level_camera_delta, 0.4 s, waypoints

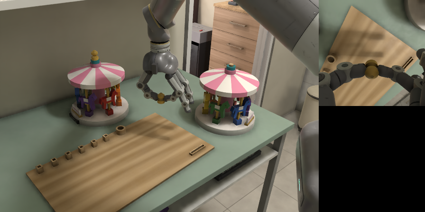R 10 492 897, 3 100 -1, 95 -3 -30, 18, tips 0 -22 157, 30 95 176, 0 19 159, -30 98 175. Base. Camera 635, 0 50 87, 100 -1 0

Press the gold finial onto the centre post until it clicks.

R617420512499500499486t500507497i500500500m500487494r500500500
